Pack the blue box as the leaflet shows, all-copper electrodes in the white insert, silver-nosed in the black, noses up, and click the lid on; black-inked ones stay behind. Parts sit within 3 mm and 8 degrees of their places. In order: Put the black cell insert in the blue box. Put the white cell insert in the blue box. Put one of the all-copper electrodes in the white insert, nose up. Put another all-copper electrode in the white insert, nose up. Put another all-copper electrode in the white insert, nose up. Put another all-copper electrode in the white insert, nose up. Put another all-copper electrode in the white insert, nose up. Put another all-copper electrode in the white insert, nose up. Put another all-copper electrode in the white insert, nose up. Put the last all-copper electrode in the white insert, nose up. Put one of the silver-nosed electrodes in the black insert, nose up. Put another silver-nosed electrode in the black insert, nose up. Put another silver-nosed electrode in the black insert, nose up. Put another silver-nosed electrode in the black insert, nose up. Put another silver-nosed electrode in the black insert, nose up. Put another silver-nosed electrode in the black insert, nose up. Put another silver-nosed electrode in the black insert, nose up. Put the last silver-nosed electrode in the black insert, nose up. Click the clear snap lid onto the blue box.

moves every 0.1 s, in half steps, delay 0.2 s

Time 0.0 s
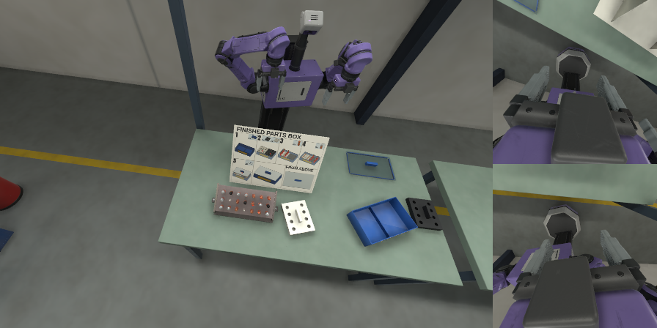C558 R535659454500600500401500486094e482647503 L609659434500600500401500486094e638641504

hold
B500500498
B500500495
B500500489
B500500482
B500500476
B500500470
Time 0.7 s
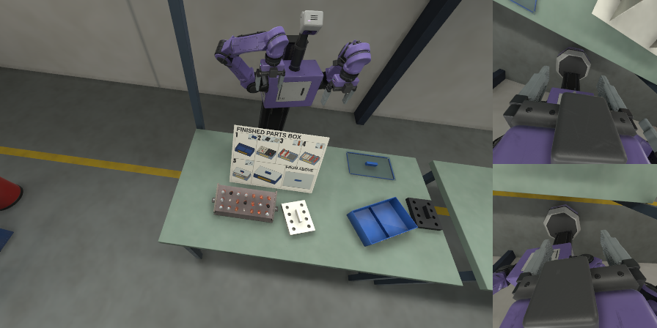C558 R532659455500600500401500489094e481647506 L606659434500600500401500489094e637641502

R499500502 B500500465
B500500460
L497500501 B500500455
B500500449
R497500501 B500500444
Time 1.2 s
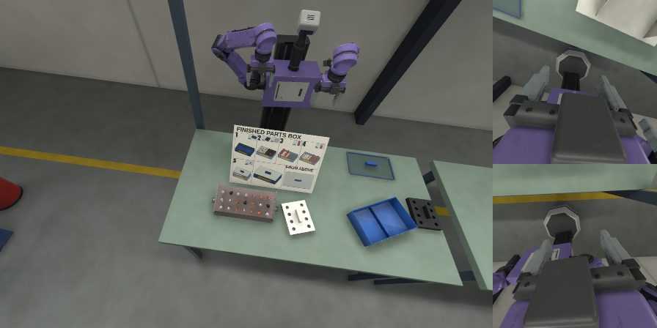C558 R520659462500600500400500502094e476647519 L590659431500600500400500502094e630641495

B500500440
B500500436
B500500432
B500500428
B500500425
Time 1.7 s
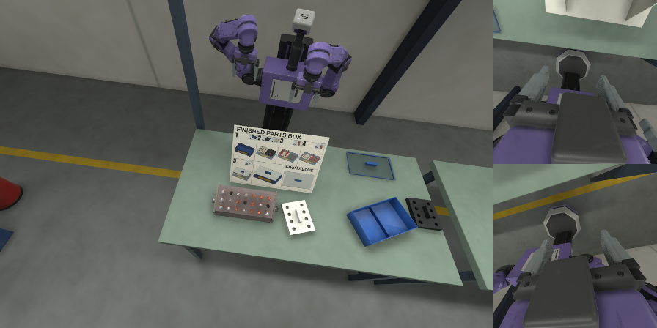C558 R500659480500600500404500527094e472647543 L561659433500600500403500526094e617641486

B500500422
B500500419
L499500502 B500500416
B500500414
B500500413
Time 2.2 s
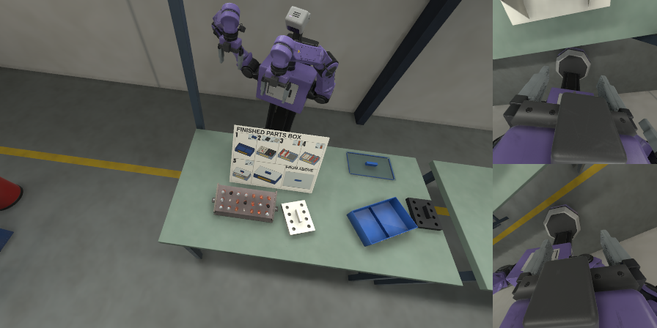C558 R485659503500600500414500551094e474647575 L531659442500600500413500550094e597641478

L500498500 B500500411
B500500410
B500500410
B500500410
B500500410
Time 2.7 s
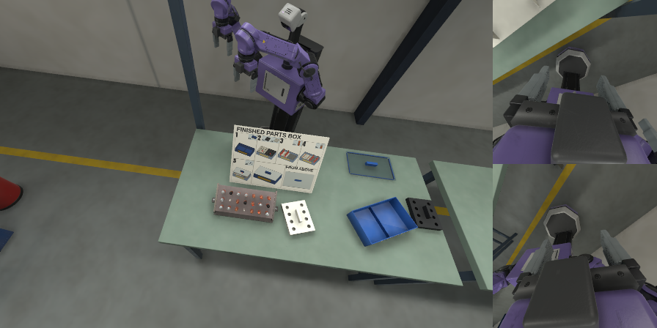C558 R475659536500600500434500575094e488647607 L500659463500600500434500575094e574641477

R502498501 B500500410
B500500411
B500500413
B500500415
B500500417
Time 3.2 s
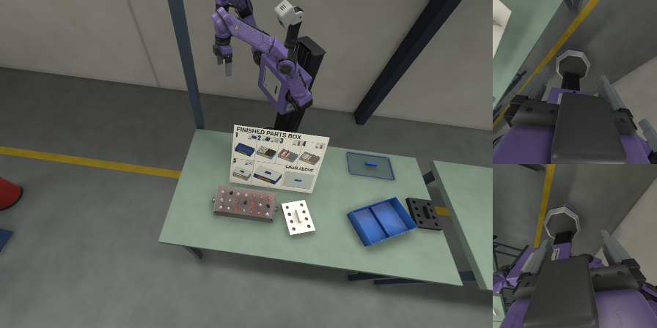C558 R477659570500600500462500592094e511647633 L477659493500600500461500592094e551641483

B500500420
B500500423
B500500426
B500500430
B500500434
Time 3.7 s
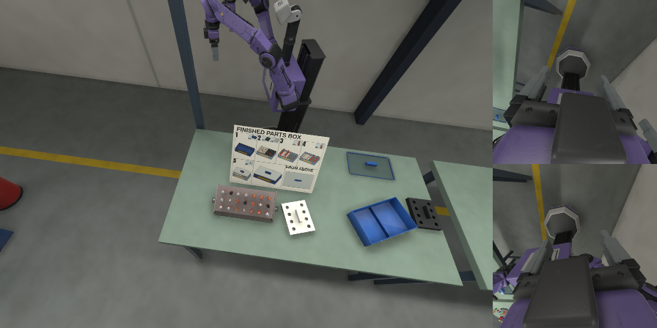C558 R487659599500600500489500599094e538647650 L465659525500600500489500599094e533641494

B500500438
L501500498 B500500442
B500500447
R499500497 B500500452
B500500458
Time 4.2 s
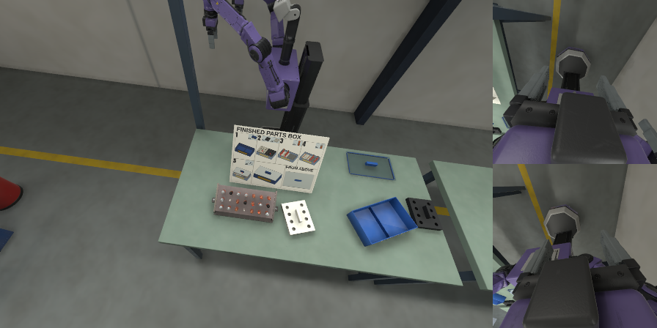C558 R501659619500600500513500599094e561647657 L463659553500600500513500599094e523641506

B500500463
L499500497 B500500468
B500500474
B500500480
B500500485
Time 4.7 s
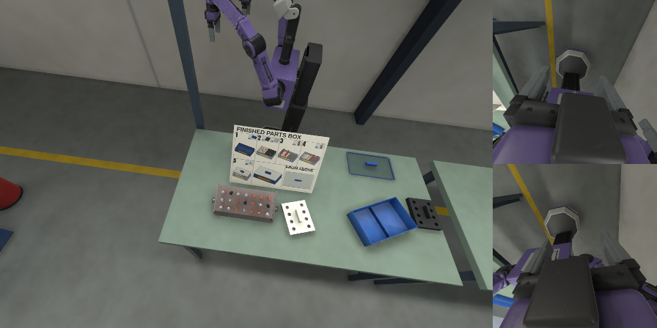C558 R510659628500600500524500597094e575647658 L464659566500600500524500597094e517641513

R498500499 L499500497 B500500491
R498500499
hold
hold
hold
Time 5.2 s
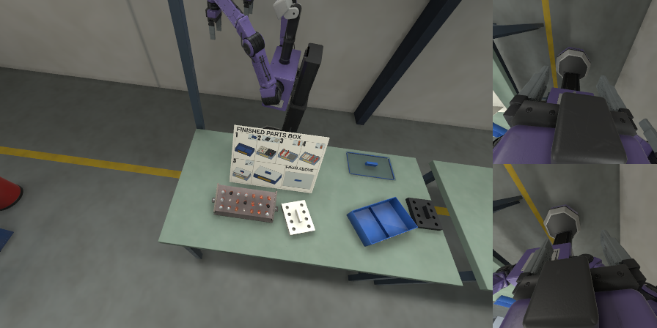C558 R512659630500600500527500596094e578647658 L464659569500600500526500596094e516641515

hold
B501500500
B506500500
B515500500
B525500500
B535500500
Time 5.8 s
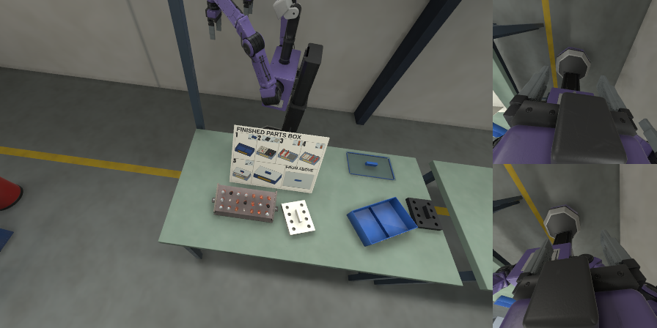C558 R510659630500600500527500596094e576647659 L463658570499600500526500596094e514641516

B543500501
B551500501
B557500501
B563500501
B568500501
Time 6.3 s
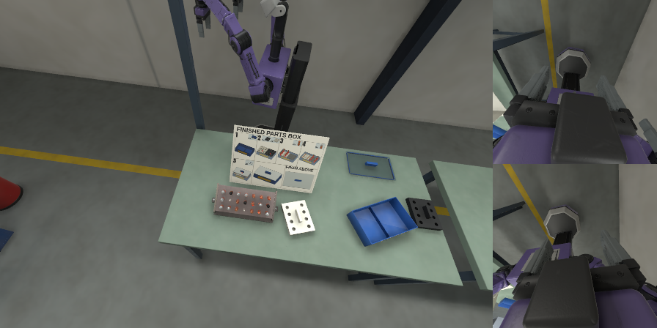C558 R490659636500600500527500596094e553647665 L443659575500600500526500596094e492641522

B571500501
B572500501
B572500501
B571500501
B569500501
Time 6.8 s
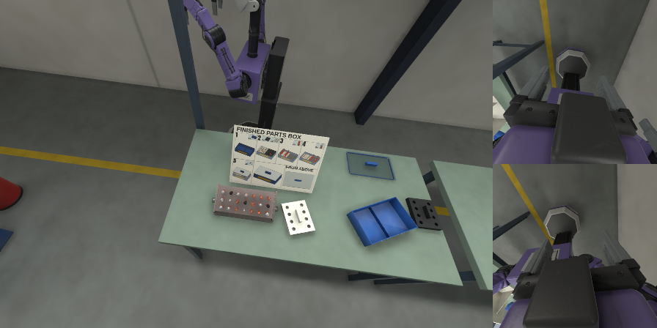C558 R455659645500600500527500596094e518647675 L408659584500600500526500597094e457641531

B565500501
B559500501
B553500501
B546500501
B537500500
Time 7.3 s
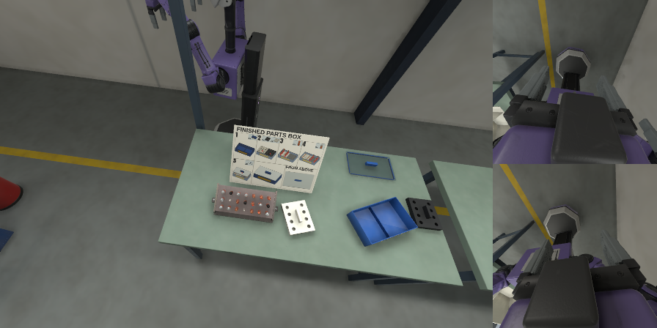C558 R419659655500600500526500597094e486647683 L372659594500600500526500597094e425641540

B528500500
B519500500
B509500500
B504500502
B505500505
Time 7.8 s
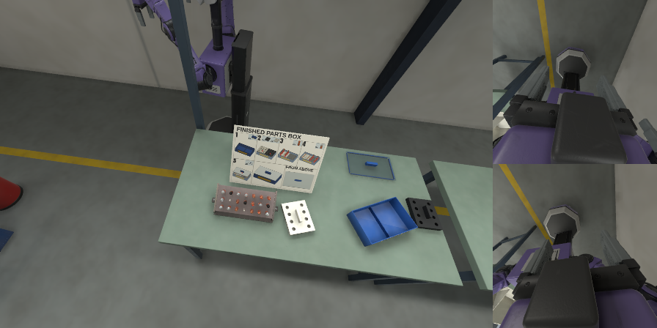C558 R406659658500600500526500597094e473647687 L360659597500600500525500597094e412641543

B510500510
B515500515
B520500520
B525501525
L499500497 B530501530
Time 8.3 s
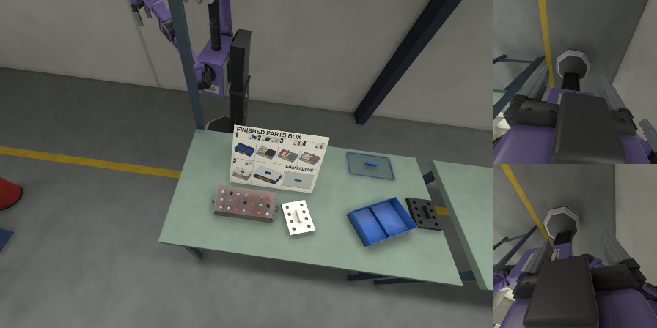C558 R400659657500600500523500597094e463647688 L355659595500600500522500597094e408641542

B535501533
B539501536
B543502542
R497500498 B547502546
B551502548
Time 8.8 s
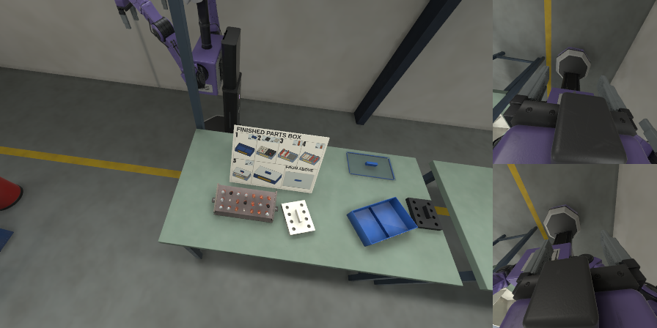C558 R374659651500600500512500599094e431647689 L337659584500600500511500599094e395641537

B555503551
B559503556
B562503559
B564504561
B567504565
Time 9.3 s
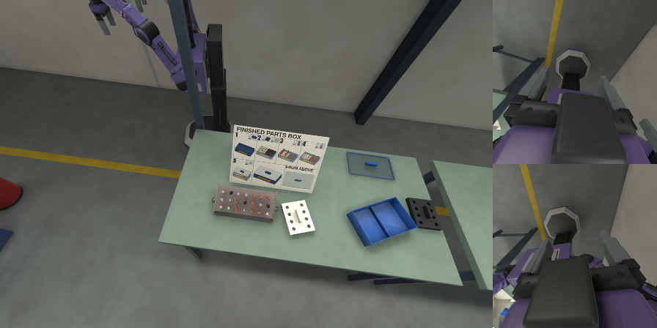C558 R334659635500600500493500600094e381647683 L310659562500600500492500600094e376641527

L500500496 B570504566
B572505567
B574505571
R500500496 B575505571
L502500497 B576505572
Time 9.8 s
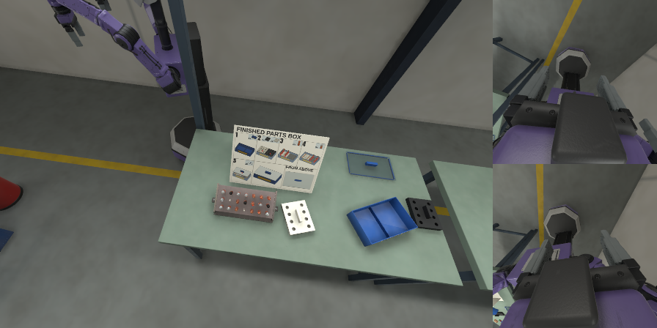C558 R289659605500600500469500595094e322647662 L283659528500600500468500595094e355641509

B577506574
B578506574
B579506573
B579506572
B578506573
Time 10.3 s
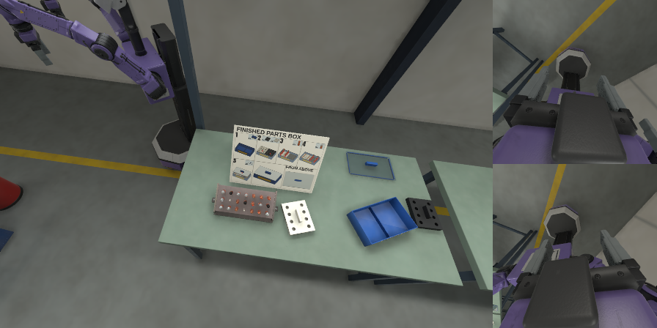C558 R249659559500600500445500583094e265647623 L264659483500600500444500583094e338641485

B577506573
B576506572
B575505570
B574505568
B572505568
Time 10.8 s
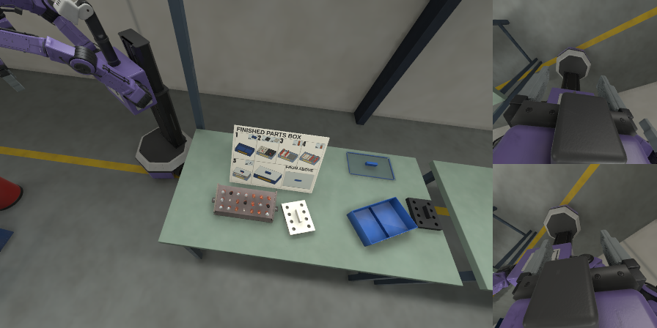C558 R222659503500600500424500565094e221647570 L257659435500600500424500565094e328641456

B570505567
B567505563
B564504560
B561504556
B558504553
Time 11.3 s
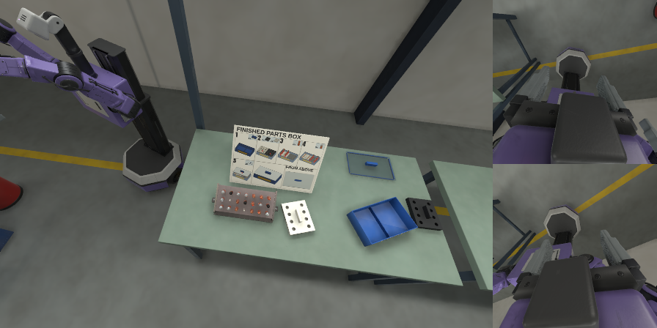C558 R212659448500600500411500545094e195647514 L262659391500600500410500544094e326641429

B555503550
B552503545
L501498503 B548502541
B543502538
R500498504 B538502533
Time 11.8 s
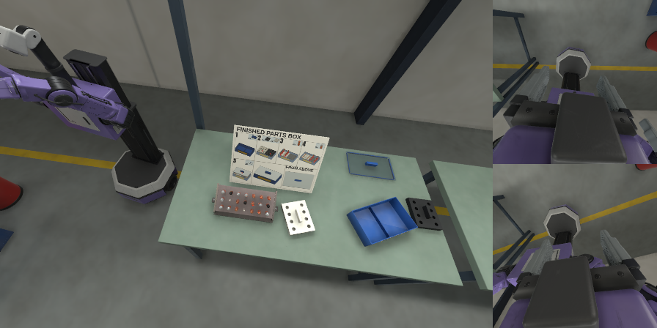C558 R214659400500600500403500525094e184647466 L276659355500600500403500524094e329641408

B534501530
B530501524
B526501520
L499500502 B521501516
L499500502 B516500511
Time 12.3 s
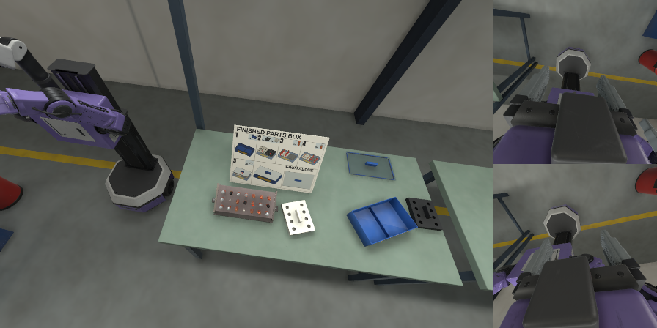C558 R219659375500600500401500513094e182647437 L286659336500600500401500513094e332641396

R500500504 B511500508
B506500506
hold
hold
hold
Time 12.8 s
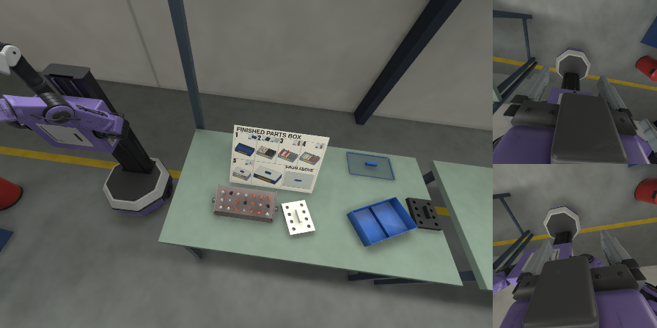C558 R221659368500600500401500511094e182647429 L288659331500600500401500510094e333641392

hold
hold
L500500500
hold
hold
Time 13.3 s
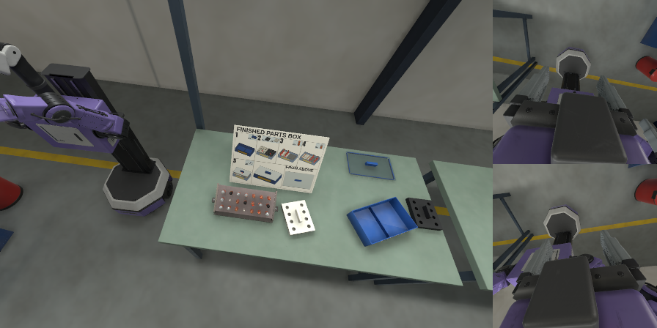C558 R221659368500600500401500511094e182647429 L289659331500600500400500510094e333641392

B501500500
B506500500
B514500499
B522500498
B530500497
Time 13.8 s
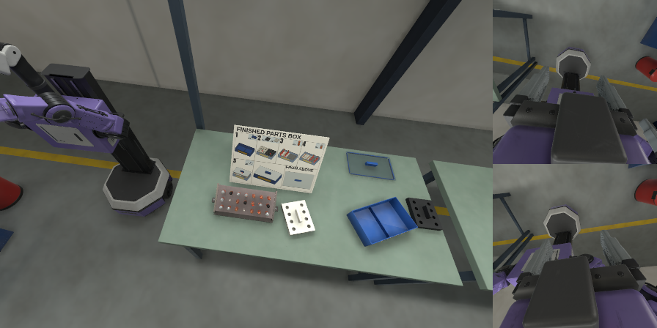C558 R221659366500600500400500510094e182647426 L289658330500600499400500509094e333641390

B538500496
B545499496
B550499496
B556499498
B561499500
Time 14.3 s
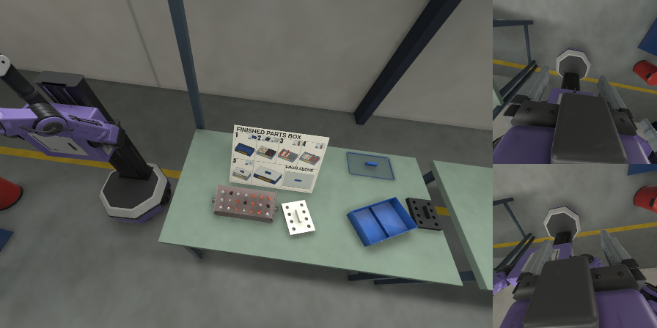C558 R219659348500600500401500510094e179647406 L287659312500600500400500510094e331641369

B566500500
B570500501
B572500500
B574499499
L500500500 B575499500
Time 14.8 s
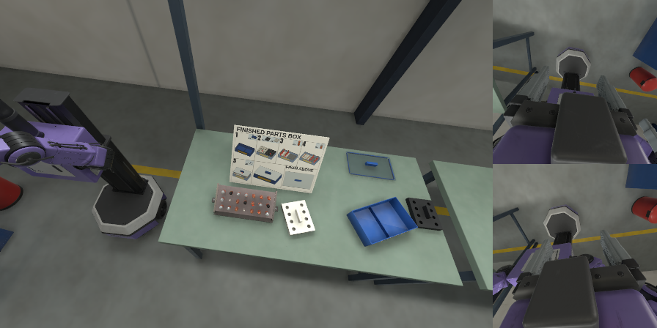C558 R216659315500600500401500510094e176647372 L283659278500600500400500510094e328641335

B575500502
B574500503
B573500501
B570500500
B567500501
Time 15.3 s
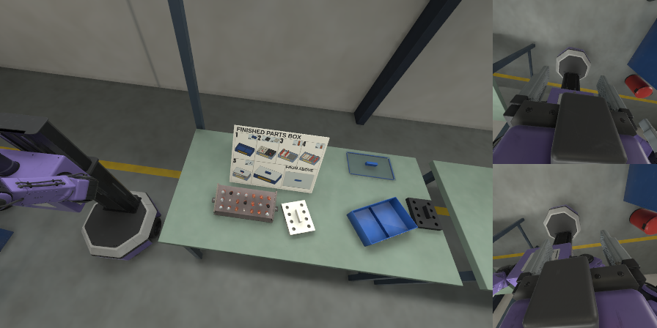C558 R211659272500600500401500510094e172647333 L279659236500600500400500510094e323641296

B562500500
B557500500
B552500500
B546500500
B539500500
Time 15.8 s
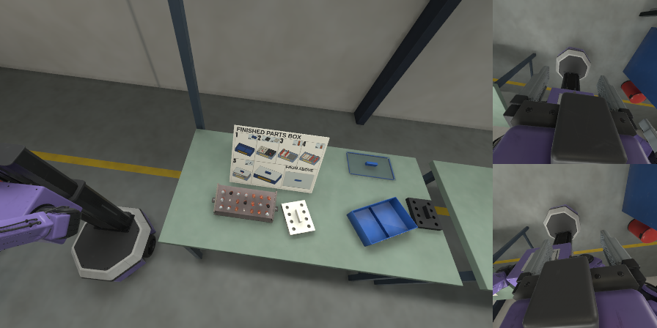C558 R208659241500600500401500510094e169647301 L276659204500600500400500510094e320641265

B531500500
B524500500
B516500500
B508500501
B503500502
